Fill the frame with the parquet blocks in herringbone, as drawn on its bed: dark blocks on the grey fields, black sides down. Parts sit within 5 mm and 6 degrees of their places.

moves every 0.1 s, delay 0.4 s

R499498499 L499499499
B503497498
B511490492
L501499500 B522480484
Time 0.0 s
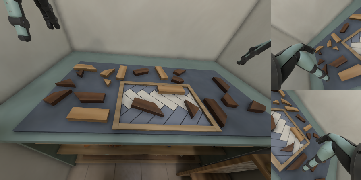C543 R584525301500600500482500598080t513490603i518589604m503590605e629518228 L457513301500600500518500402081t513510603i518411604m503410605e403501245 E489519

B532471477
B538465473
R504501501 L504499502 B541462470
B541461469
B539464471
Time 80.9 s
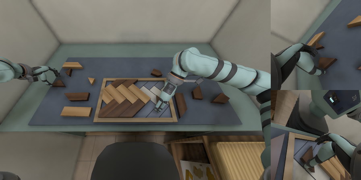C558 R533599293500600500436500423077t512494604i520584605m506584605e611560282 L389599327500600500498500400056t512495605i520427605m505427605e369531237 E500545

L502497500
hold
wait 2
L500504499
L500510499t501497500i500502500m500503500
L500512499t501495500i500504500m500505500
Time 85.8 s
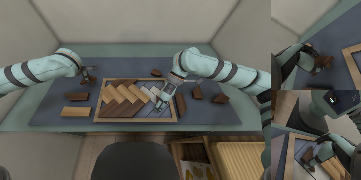C558 R533599293500600500436500423077t512494604i520584605m506584605e611560282 L435596329498600499548500412032t513484604i520439605m504439605e382554272 E500545

R500500499 L500499499
Re498499498 Le502501500
Re497496496 L501499499e503498498
Re497495495 L501499498e504496497
Re496495494 L500500498e504496496
Re496493493 Le505495496
Re495492493 Le505494495
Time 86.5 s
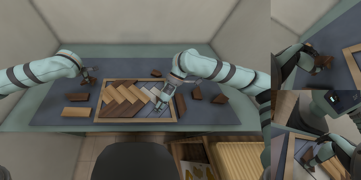C558 R533601293500600500436500423077t512494604i520584605m506584605e611562282 L435598330498600499548500413033t513484604i520439605m504439605e382556272 E500545

Re495492492 Le506494495
Re494491492 Le506492494
Re494491492 Le506491495
Re494492493 L500499498e506492495
Re495492494 Le505493496
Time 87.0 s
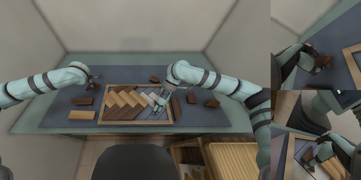C555 R533612300500600499436500423077t512494604i520584605m506584605e609569285 L435610337498600499548500413033t513484604i520439605m504439605e383564276 E500545

Re495492494 L500498499e505493497
R500498499e496494495 Le505494497
Re497495496 L500498499e504495498
R501498499 L501497499e503497500
Le502499500
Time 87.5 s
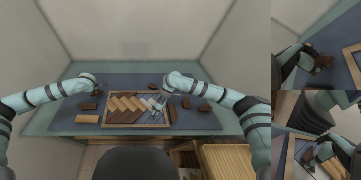C552 R533625306500600499436500423077t512494604i520584605m506584605e606577287 L435623343498600499548500413033t513484604i520439605m504439605e386572279 E500545

hold
hold
hold
hold
L509497499500497500500
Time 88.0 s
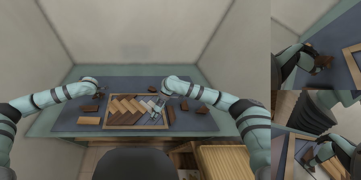C551 R533630308500600499436500423077t512494604i520584605m506584605e605579287 L435627345498600499548500413033t513484604i520439605m504439605e387574280 E500545

L520496500500493500500
L534496501500489501500
L544498501500486501500
L545501501500486500500
R500498499 L539502500500487500500
L526503499500491500500
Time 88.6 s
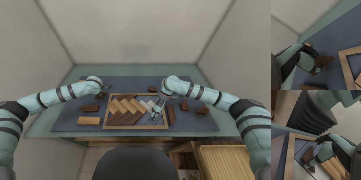C551 R533630308500600500436500423077t512494604i520584605m506584605e605579287 L441627346498600499555500416033t513484604i520439605m504439605e391576283 E500545

L513502499500496500500
L505501499t500478495i498511498
hold
hold
hold
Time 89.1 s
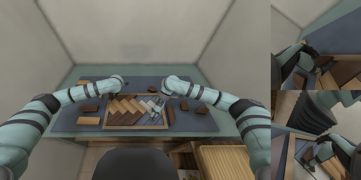C551 R533630308500600500436500423077t512494604i520584605m506584605e604579287 L460629346498600498572500430033t513484604i520439605m504439605e411581295 E500545

R500504499 L500499499499499501500
R500510499501500500500 L501501499498499502500
R500512499 L501503499
R500511499t500503500i500497500m500498500 L500504499
R500507499t500509500i500491500m500492500 L500505498
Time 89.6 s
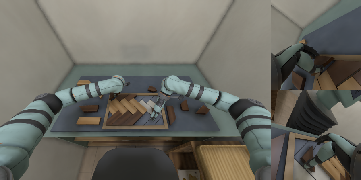C551 R533630308500600500436500423077t512494604i520584605m506584605e605579287 L461629346498600497572500431033t512484604i520439605m504439605e413581295 E500545

R500502499t500512500i500488500m500488500 L500504498
Rt500511500i500488500m500488500 L501502497
Rt500511500i500488500m500488500 L502501495
Rt500502500i500499500m500499500 L501501496499500497500
Rt501509500i499499500m500497499 L499501498497500493500
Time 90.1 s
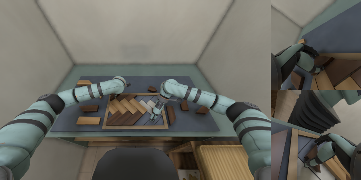C551 R533636308500600500436500423066t513500605i520578605m506579605e604582286 L461632346496600496573500431033t512484604i520439605m504439605e414582295 E500545

R499499499t501518498i499496499m500494498 L497501499495501489500
Rt501522497i499492499m500490498 L496502500495501487500t502479494m501512496
Rt500519497i499492499 L497501500497500490500
Rt500521496i498489499m500484497 L498499500498500495500
Ri498489499m501483497 L499498500
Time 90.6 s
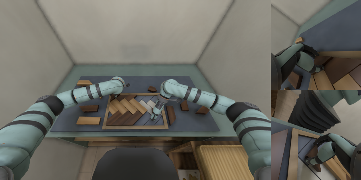C551 R533636308500600500436500423049t513508605i520569605m505571605e604583286 L462634345504600492572492431032t512484604i520439605m504439605e413584294 E500545

Rt501521496m501482497
Ri499493499
hold
hold
R500498499i498496499m501485496
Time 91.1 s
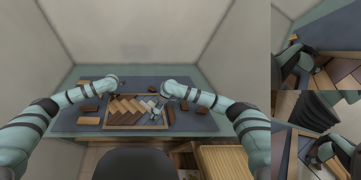C551 R533636308500600500436500423041t512513605i521562605m504571605e604583286 L461635345516598487570480432033t512484604i520439605m505439605e409584292 E500545

R500495499t501519496m502487497
R500491499t501518496i498497499
R500485499
R500481499m501485497
R500486499t501518496i497495499m501484496
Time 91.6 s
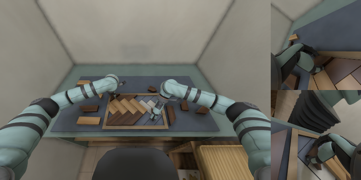C551 R533636308500600500436500424040t512513605i521562605m504570606e604583286 L461635346515598488570480432033t512484604i520439605m505439605e409584292 E500545

R500492499 Lt503479495i498512497
R500496499
hold
hold
hold
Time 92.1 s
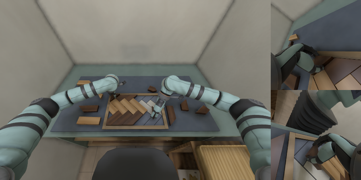C551 R533629308500600500436501423041t512513604i521562605m504570606e605579287 L461635346515598488570480431033t512484604i520439605m505439605e409584292 E500545

hold
hold
R499499499
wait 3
R502492495500507500500 Lt501489498i499506499m501505499
R504488490500517500500 Lt499500500i500501500m500501500
R507492484499527500500 Lt500501500i500499500m500499500
R509497480499535501500t500519496m502484496 Lt500501500i500498500m500498500
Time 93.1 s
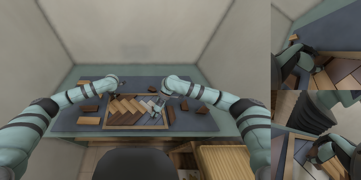C551 R533629308500600500436500423041t512513604i521562605m504570605e605578287 L461635346515598488570480432033t513484604i520439605m505439605e409584292 E500545

R509501480499537501500 L500496499t500501500i500497500m500497500
R507504482499532501500 L500494499t500502500i500497500m500497500
R504505488499521501500m503486497 L500491499t500508500i499491500m500492500
R502504493500512501500 L499489499500501500500t500501500i499497500m500497500
R500502497500505500500 L497485498500507500500t500505500i499494500m500494500
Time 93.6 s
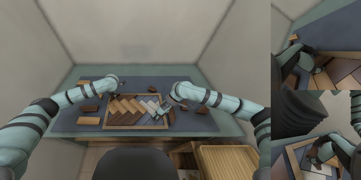C551 R536626301500600499408500461040t512513604i521562605m504570605e616577277 L461635345515598487570480432037t513487605i521437606m505437606e409584292 E500545

L495481496501514500500t500505500i500495500m500494500
Rt503519497i497495499 L492485494501524501500t500505500
L489493492501533501500
L487497490502540501500
L485498489502545501500
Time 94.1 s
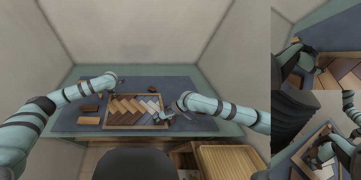C551 R538629297499600499401498489041t511513604i521562605m505571605e623576266 L460629345514598487565481426049t513491605i520430606m505430606e407582292 E500545

L485499489502546500500
R500499499 L485499489502546499500
L485499489502546499500
L486499488502546499500
L485499488502546499500
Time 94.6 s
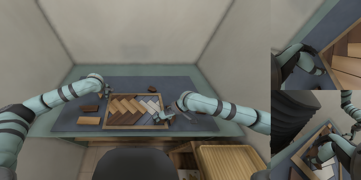C551 R538629297499600498401498489041t511513604i521562605m505571605e623577266 L453626341501599484501484401057t513495605i520426606m505426606e393580283 E500545

Rt504519496 L484499489501546498500
L485498489501546498500
L485499489501547498500
Ri496494499 L485500488500547498500
L486500488499546497500
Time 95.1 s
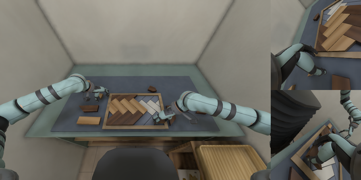C551 R538629297499600498401499489041t511513604i521562605m505571605e623577266 L445626335491599492423488437057t513495605i520426606m505426606e381575271 E500545

L486500488499546498500
L485500489499547498500
L485500489498547498500
L485501489498547499500
L485501489498547500500
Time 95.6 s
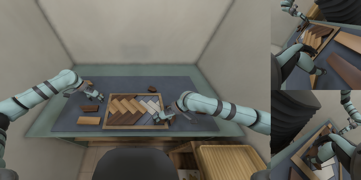C551 R538629297499600498401499489041t513513604i521562605m505571606e623577266 L437627329494600501402493519057t513495605i520426606m505426606e382575272 E500545

L485501489497545500500
L487502490497540500500
L490502492498532500500
L494501495499521501500
L496501497499511501500e503496505
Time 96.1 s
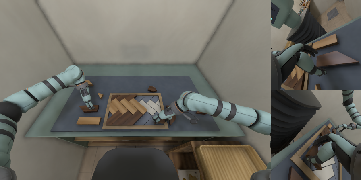C551 R538629297499600498401499489041t513513604i521562605m505571606e623577266 L428628324499600503453497588057t513495605i520426606m505426606e388573280 E500545

L498500498500505500500e502496504
hold
hold
hold
R501505499 L500505499500501501500
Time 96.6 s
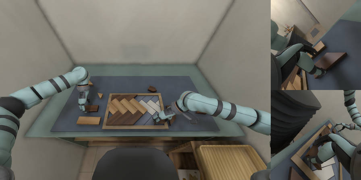C551 R538629297499600498401499489041t513513604i521562605m505571606e623576266 L424629321500600500495500600057t513495605i520426606m505426606e390571284 E500545

R501511499501500499500 L500512499500502501500t500498500i500501500m500503500
R501512499 L500513499t500495500i500504500m500505500
R501511498 L500511499
R501508498 L500507499t500496500i500504500m501505500
R501504498 L500503499500500500500t500496500i500504500m501505500
R501501497t501518497 Lt500496500i500504500m500505500
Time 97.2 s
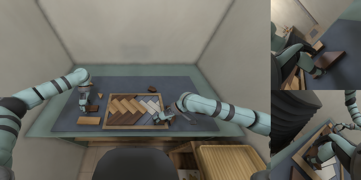C551 R538632297499600499401499489041t513513604i521562605m505571606e623578266 L424632321500600500497500600057t513495605i520426606m505426606e391573284 E500545

R501500498 L500499499t500496500i500505500m500506500
R501499498 Lt500501500i500505500m500501500
Li500505500
R500499499 Lt500495500i500502500m500503499
L500498499t500485498i499505499m500507498
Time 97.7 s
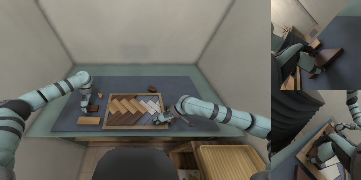C551 R539636296500600499401499489041t513513604i521562605m505571606e623580265 L424636321500600500497500600044t513489605i520432606m506434606e392575284 E500545

L500495499t501477496i499508498m499511497
L500491499t502477495i499510498m499511497
L500486499t502477495i499512498m499513497
L500483499
L500486499
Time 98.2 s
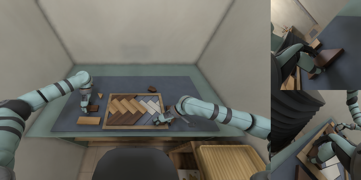C551 R539636296500600499401500489041t512513604i521562605m504571605e623580264 L424636321500600500497500600041t513489605i520436606m506436605e392575284 E500545

L501492499m500512496
hold
L500498499
hold
hold
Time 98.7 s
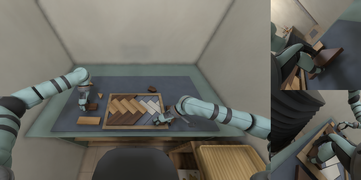C551 R539636296500600499401500489041t512513604i521562605m504571605e623580264 L424630321500600500497500600039t513488605i520436605m505437606e390571284 E500545

R500499499500501500500t502509499i498497500m501493499 L509492497500498500500
Rt501500500i500499500m500499500 L520488495500495500500
Rt500499500i500501500m500501500 L533491493500493500500
Rt500499500i500502500m500502500 L544496491500490499500
Rt500498500i499503500m501502500 L553498490500488499500
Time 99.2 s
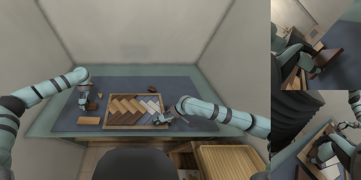C551 R539636296500600499401500489041t512513604i521562605m504571605e623580264 L425629321500600500497500600039t513488605i520436606m505437605e390570285 E500545

Rt500497500i499504500m501502500 L558498489500487499500
Rt500491500i499513500m501508500 L560498489500486499500
R500498499t501488500i499520499m501514499 L560499488500486499500
R500496499i499520499m502514499 L560499488500486499500
R500494499t501495500i500507500m501505500 L560499488501486499500
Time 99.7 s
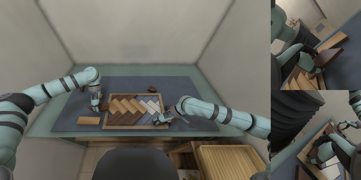C551 R539637296500600499401500490046t512510604i521564605m504574606e623580264 L447627317500600500479500598039t513488605i520436605m505437605e395571289 E500545

R500492499i500499500m500497500 L560500488501486499500
R501489500t500502500i500494501m500497500 L560500489500486499500
R507484504500501500500t500504500i500494500m500493500 L560501489500485499500
R516480510500502500500t500504500i500494500m500490500 L559501488501486498500
R527482517500504500500t500504500i500495500m500495500 L551501489501488498500
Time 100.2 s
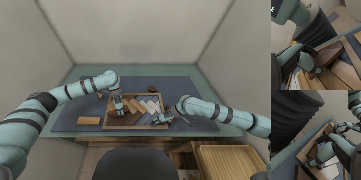C551 R539635296500600499401500490075t512498605i520584605m506587605e623580264 L480627311500600500454500589039t513488605i520436606m505437605e409578295 E500545

R537487524500506500500i500497500m500495500 L540502492501490499500
R544493530501507500500t500503500i500497500m500499500 L526502494501494499500
R548497533501508499500t500510500i500494500m500495500 L513501497501497499500
R550501533500508499500t500501500i500499500m500499500 L505500498500498499500t500477495
R549503532500508499500i500501500m500498500
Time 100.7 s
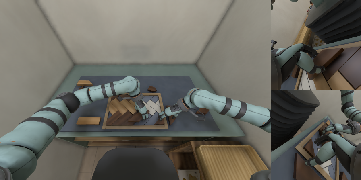C551 R548627303500600499400499494061t513503605i520575605m505577605e627572263 L511629305500600500434500575039t513488605i520436605m505437605e428584299 E500545

R542503529501507499500t500496500
R534504522501506499500
R522504514501504499500i500501500
R510503507
R503501502
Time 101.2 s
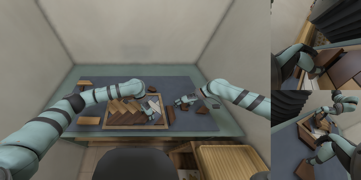C551 R575627321499600500400499509054t512506605i520573605m505574605e630566258 L517629304501600500430500572039t513488605i520436605m505437605e434586299 E500545

hold
hold
hold
hold
hold
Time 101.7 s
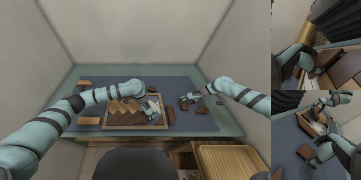C551 R584629327500600500401500514056t512505605i520574605m505574605e629568259 L517629304501600500430500572039t512488605i520436606m505437605e433586299 E500545

R498498499500501500500
hold
R499498499
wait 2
R500505499 L498500499500499501500
R500511499t500502500i500497500m500497500 L498501499500498501500t502477495
R500513499t500504500i500495500m500495500 L498503499500498501500
R499511499i500495500m500495500 L499505499
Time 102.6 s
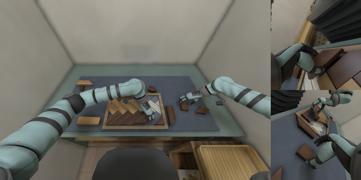C551 R584629327500600500401500515056t512505605i520574605m505574605e629567259 L517629304501600500430500572039t512488605i520436605m505437605e433586299 E500545

R499507499t500503500i500495500m500495500 L499505499
R499503499t500503500i500495500m500495500 L498504498
Rt500503500i500495500m500495500 L496503498
Rt500504500i500495500m500495500 L495501499
Rt500499500i500495500m500495500 L497500498502500502500
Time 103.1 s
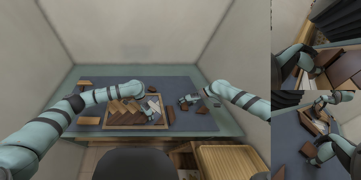C551 R584635327500600500401500514049t513508605i520570605m505570605e628571259 L516631304499600500429499570039t513488605i520436606m505437605e433587299 E500545

Rt500503500i500499500m500498500 L499501497505500505500
Rt501512498i499496499m500495498 L501502497509500508500
Rt502522496i499493498m500493497 L502502496510500510500
R499494499t502524495i499491498m500491497 L501501496507500508500
R499490499i499488498m500488497
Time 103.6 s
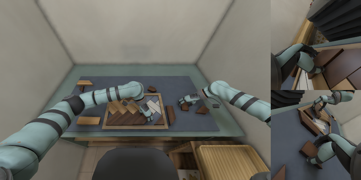C551 R584636327500600500401500515042t513509605i520564605m505564606e628572259 L515634304498600501429498570039t513488605i520436606m505437605e433588298 E500545

R499485499t501522496 L498499498501500501500
R498482499
R499486498
R499492498
hold
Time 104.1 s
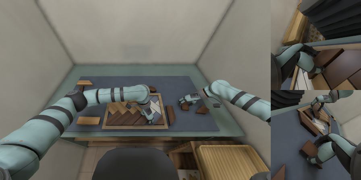C551 R584635327500600500401500515039t513512604i520564605m506564605e628571259 L515635303485598514430480569039t513488605i520436606m505437605e436584301 E500545

hold
hold
L499498499
hold
hold
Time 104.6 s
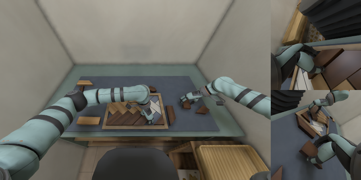C551 R584629327500600500401500515039t513511605i520563605m506563605e629568259 L515635303485598514430479569039t513488605i520436606m505437605e437584301 E500545

L498498499
hold
Lt503477495
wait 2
R491492501500502500500 Lt501488498i499506499m500506498
R480487504500504500500 L499498499500501500500t499500500i500501500m500501500
R467490507500507500500 Lt500501500i500499500m500499500
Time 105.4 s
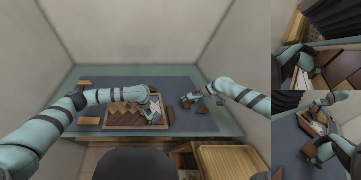C551 R584629327500600500401500515039t513511605i520563605m506563605e629568259 L515635303485598514430479569039t513488605i520436606m505436605e436584301 E500545

R456496509500510500500 Lt500501500i500498500m500498500
R449498511500512500500 L499497499501499500500t500501500i500498500m500498500
R444498512500514500500 L499494499t500502500i500497500m500497500
R441497512501514500500 L499491499t500506500i500492500m500492500
R441497512501514500500 L498489499500501499500t500501500i500497500m500497500
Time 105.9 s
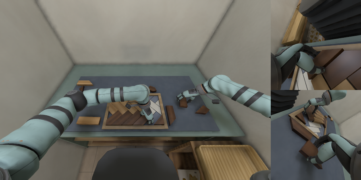C551 R576627329500600500402500521039t513511605i520563605m506563605e628568262 L515635303485598514431479569042t513490605i520435606m505436606e436583301 E500545

R441499512501514500500 L489484499499503499500t500504500i500494500m500494500
R441500513501514500500 L478481498499505499500e481493501
R441500513501513501500 L464486498498509498500e470497497
R442501512501513501500 L452492498497513498500e461498493
R449502510501512500500 L442496498496516498500
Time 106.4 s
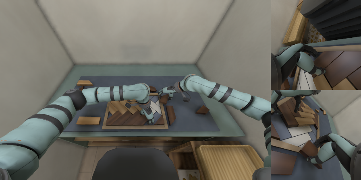C551 R546626336501600500410501545039t513511605i520563605m506563605e618573276 L515632303485598515431479569052t513494605i520429606m505429606e436582301 E500545

R460501508501510500500 L436498497496517498500
R475502505500506500500 L435499497496518498500
R487501502500503500500 L435499497495518499500
R495500500 L435501497495518500500
R500499499501501500500 L435502498495518500500
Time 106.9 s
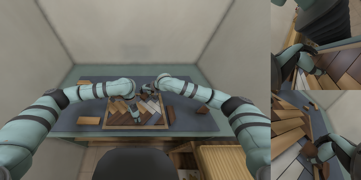C551 R515628343500600500424500565039t513511605i520563605m506563605e597581292 L494626302492599513445484582058t513496605i520426606m505426606e418579298 E500545

L435502498495518500500
L437503498495518500500
L445503498496515500500
L456504498497512501500
L471503499498508501500
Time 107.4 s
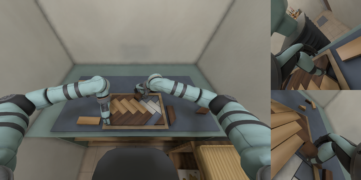C551 R508629345500600500429500570039t513511605i520563605m506563605e590583294 L458626301499600507476493597058t513496605i520426606m505426606e394572287 E500545

L485502499498504501500
L494501499499502501500
L499500499500501501500
hold
hold
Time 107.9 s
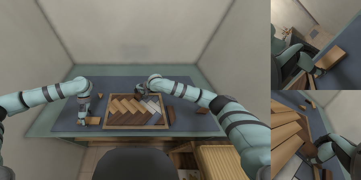C551 R508629345500600500429500570039t513511605i520563605m506563605e591583294 L432629301501600501500499600058t513496605i520426606m505426606e383567277 E500545

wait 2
Rt500523495i500489498m499489497 L502498499
R502499499
L502499499
L501499499e501505500
R501498499
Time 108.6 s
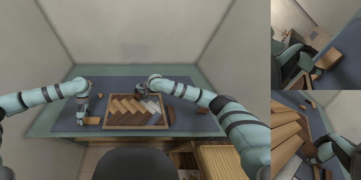C551 R508629345500600500429500570039t513511605i520563605m506563605e591583294 L430629300500600500502500600058t513496605i520426606m505426606e383567277 E500545

hold
R501499499 L500502499
R501501498499501500500t503523495i499490498 L500508499
R501503498 L500511499t500496500i500503500m500505500
R501505498 L501512499
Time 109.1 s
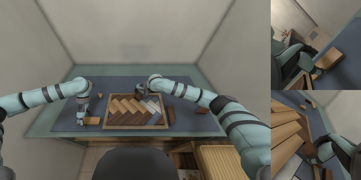C551 R508629344500600500429500570039t511512604i521563605m506563605e591583294 L430629300500600500502500600058t513496605i520426606m505426606e383567277 E500545

R501505498 L501509499t500496500i500503500m500505500
R500505499 L500505499t500496500i500503500m500505500
R498503499 L500501499501500500500t500496500i500504500m500505500
R496501498 Lt500496500m500505500
R496501497502500501500 Lt500496500i500504500m500506500
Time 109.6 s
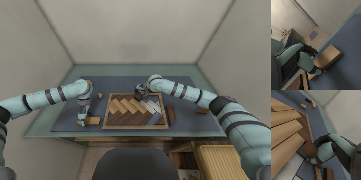C551 R509631344500600499429501571039t512512604i521563605m506563605e591584294 L430634300500600500502500600053t513493605i520428606m505429606e384571276 E500545

R498501497504500504500 Lt500501500i500505500m500501500
R501501496507500507500 L501499499i500505500
R503502495510500510500 Li500506500
R503502496509500509500 L501496499t500498499i500501499m500502499
R503501498505500505500 L501493499t500489499i499504499m500506498
